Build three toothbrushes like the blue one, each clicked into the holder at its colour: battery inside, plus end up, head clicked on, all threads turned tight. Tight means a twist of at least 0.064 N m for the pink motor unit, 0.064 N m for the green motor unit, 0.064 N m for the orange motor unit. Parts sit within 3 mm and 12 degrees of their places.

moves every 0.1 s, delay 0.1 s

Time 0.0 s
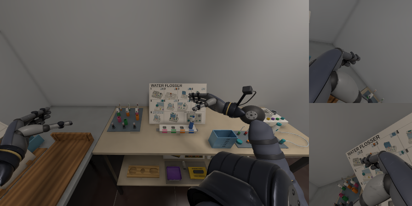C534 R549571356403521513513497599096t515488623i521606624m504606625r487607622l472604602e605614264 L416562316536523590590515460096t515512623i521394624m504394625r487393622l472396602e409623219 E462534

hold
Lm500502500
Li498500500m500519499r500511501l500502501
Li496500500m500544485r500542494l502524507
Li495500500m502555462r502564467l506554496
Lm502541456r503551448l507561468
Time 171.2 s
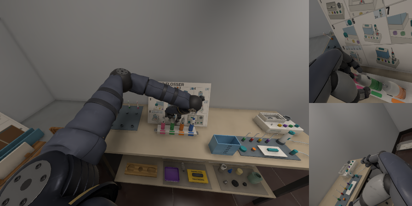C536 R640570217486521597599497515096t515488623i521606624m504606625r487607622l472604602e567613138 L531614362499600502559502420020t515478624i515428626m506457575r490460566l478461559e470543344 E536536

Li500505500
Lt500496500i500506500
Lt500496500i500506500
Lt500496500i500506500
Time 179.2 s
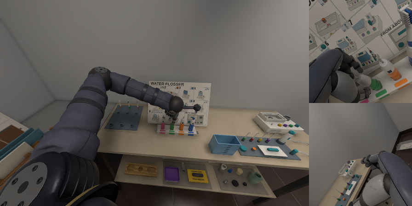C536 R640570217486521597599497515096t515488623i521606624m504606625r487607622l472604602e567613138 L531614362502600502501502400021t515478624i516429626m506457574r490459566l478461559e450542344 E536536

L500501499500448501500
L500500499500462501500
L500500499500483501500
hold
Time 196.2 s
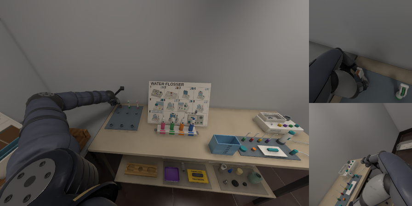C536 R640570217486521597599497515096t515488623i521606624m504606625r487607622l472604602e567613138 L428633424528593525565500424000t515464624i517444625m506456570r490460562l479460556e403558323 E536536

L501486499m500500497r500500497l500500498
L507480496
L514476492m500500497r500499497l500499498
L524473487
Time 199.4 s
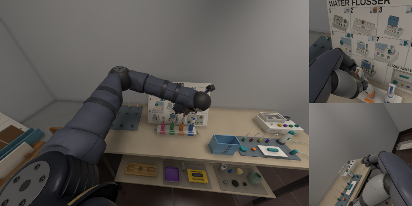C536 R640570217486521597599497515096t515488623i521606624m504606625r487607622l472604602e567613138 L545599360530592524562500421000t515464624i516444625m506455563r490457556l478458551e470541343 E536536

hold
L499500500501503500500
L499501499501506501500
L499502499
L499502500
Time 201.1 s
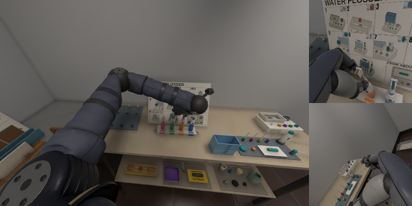C536 R640570217486521597599497515096t515488623i521606624m504606625r487607622l472604602e567613139 L545602360531592523557502418000t516464624i516444625m506455563r490457556l478458551e468542344 E536536

L500507501
hold
L500506500
hold
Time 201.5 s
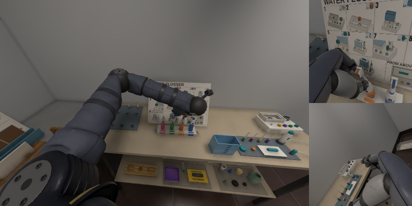C536 R640570217486521597599497515096t515488623i521606624m504606625r487607622l472604602e567613139 L545603360531592524557502418000t516464624i516444625m506455563r490457556l478458551e468543344 E536536

Lt501488496i502511496r500500501
L500508501t502479492i503520491m500500501l501501501
L500511501t503470486i505529485
L500513500
L500514501i502529484r500500499l500499499
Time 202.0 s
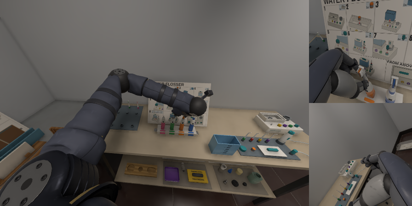C536 R640570217486521597599497515096t515488623i521606624m504606625r487607622l472604602e568613139 L545604360531592524557502418000t517463624i520444625m506455564r490457557l478459552e468544345 E536536

L500515501m500500499
L500513501i505529485
L500514500
L500515501
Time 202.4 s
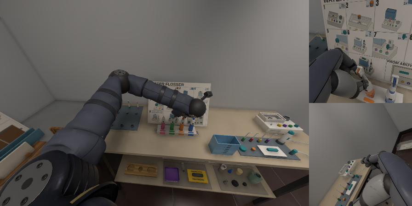C536 R640570217486521597599497515096t515488623i521606624m504606625r487607622l472604602e568613139 L545605361532592524557502418000t517463624i516445625m506455563r490457556l478458551e468545345 E536536

hold
hold
L501505501e503497499
L501498502
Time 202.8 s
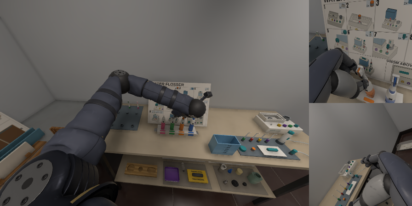C536 R640570217486521597599497515096t515488623i521606624m504606625r487607622l472604602e568613139 L545605361532592524557502418000t517462624i516445625m506455563r490457556l478458551e468545345 E536536

L502497502
hold
hold
hold
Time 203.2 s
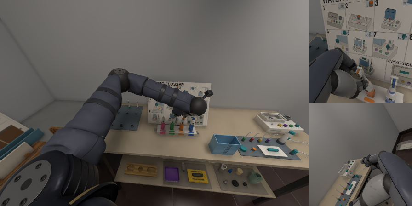C536 R640570217486521597599497515096t515488623i521606624m504606625r487607622l472604602e568613138 L545604360530592523557502418000t516462624i516445625m506455563r490457556l478458551e469543344 E536536

Lt502478491i504522490
Lt501492497i502508497
Lt500501500i500499500
L500499500t500502500i499498500
Lt500503500i499498500
Lt500504500i499497500
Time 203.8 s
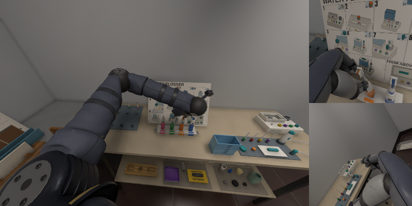C536 R640570217486521597599497515096t515488623i521606624m504606625r487607622l472604602e567613138 L545604360531592523557502418002t515465624i516442626m506455563r490457556l478458551e468543344 E536536

Lt500508500i499491499m500502503r500502504l501502502
Li499492500m500501504r500501504l500501503
Lm500501508r500502507l501502506
Ll500501503
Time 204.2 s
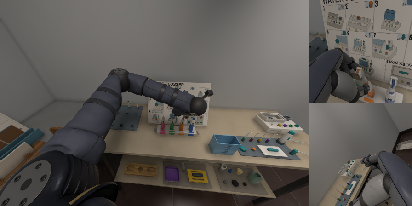C536 R640570217486521597599497515096t515488623i521606624m504606625r487607622l472604602e567613138 L545604360531592523557502418012t515472624i515434625m507456566r490459559l478459553e468543344 E536536

L499499499m500500503r500500504l501502503
L495491496m500500502r500500502l501501503
L491483494m500500502r500500502
L487481496r500500502
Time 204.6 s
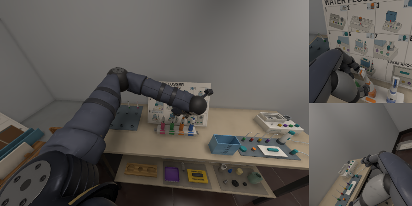C536 R640570217486521597599497515096t515488623i521606624m504606625r487607622l472604602e567613138 L543601359531592523557502418014t515473624i515433626m507457571r490459564l479461558e467542344 E536536

L484483500500499500500m500500502
L476487507m500500502r500500501e474492499
L467490515e464494498
L458494521500499500500e454501497
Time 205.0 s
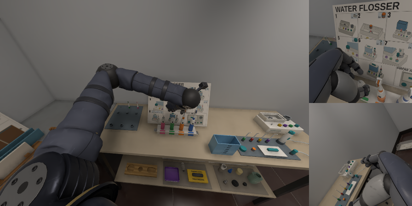C536 R640570217486521597599497515096t515488623i521606624m504606625r487607622l472604602e567613138 L534594361530592523558502418014t515473624i515433626m507457574r490459566l479461559e459539343 E536536

L454497524e451505494
L452500525499499500500e449509491
L453503525e451510488
L453505526500498500500
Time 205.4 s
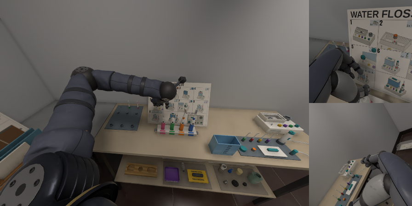C536 R640570217486521597599497515096t515488623i521606624m504606625r487607622l472604602e567613138 L514593371530592523559501419014t515473624i515433626m507457574r490460566l479461559e437541341 E536536

L453506527
L454507527
L454508527500498500500
L454510527
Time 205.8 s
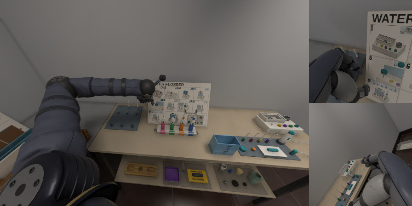C536 R640570217486521597599497515096t515488623i521606624m504606625r487607622l472604602e567613138 L493596383530592523560501420014t515473624i515433626m507457574r490460566l479461559e418547333 E536536

L455511527500498500500
L456512527
L456514527500499500500
L457516528500498500500
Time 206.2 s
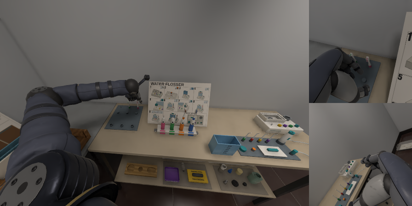C536 R640570217486521597599497515096t515488623i521606624m504606625r487607622l472604602e567613138 L473602395530593524562500422014t515473624i515433626m507457574r490460566l479461559e405553325 E536536

L458517528
L459519528500499500500
L461522527500499500500
L466524526
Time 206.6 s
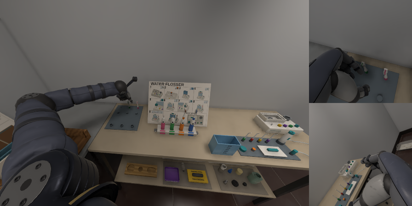C536 R640570217486521597599497515096t515488623i521606624m504606625r487607622l472604602e567613138 L454610407529593524563500423014t515473624i515433626m507457574r490460566l479461559e399557320 E536536

L472524523500498500500
L480523518
Re500501500 L488522514e508497508
L497519510
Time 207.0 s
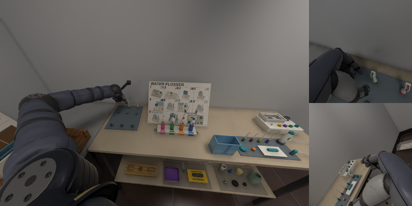C536 R640570217486521597599497515096t515488623i521606624m504606625r487607622l472604602e567613138 L443621417529593523565499424014t515473624i515433626m507457574r490460566l479461559e400558320 E536536

L503513508
L503509503
hold
hold
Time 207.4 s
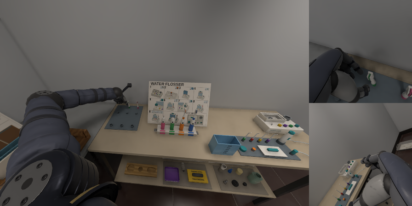C536 R640570217486521597599497515096t515488623i521606624m504606625r487607622l472604602e567613138 L443626419529593524565499424014t515473624i515433626m507457574r490460566l479461559e404557324 E536536

hold
L504506503501500501500
L507513505
L507515506
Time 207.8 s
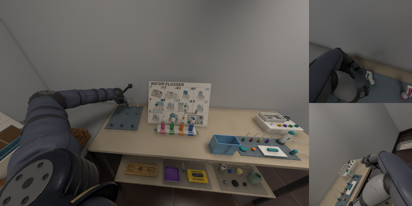C536 R640570217486521597599497515096t515488623i521606624m504606625r487607622l472604602e567613139 L445627420528593525565501424014t515473624i515433626m507457574r490460566l479461559e405557325 E536536

L506512506
L505509504
L504506502
L502503501
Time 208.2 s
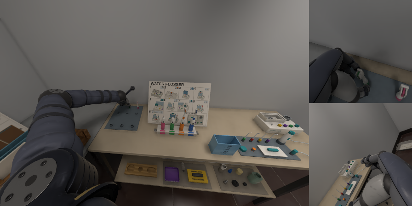C536 R640570217486521597599497515096t515488623i521606624m504606625r487607622l472604602e567613138 L447633422528593525565501424014t515473624i515433626m507457574r490460566l479461559e409557329 E536536

hold
L500500500
hold
Lt500497501i501505500
Li501506500
Lt500496501i501506500
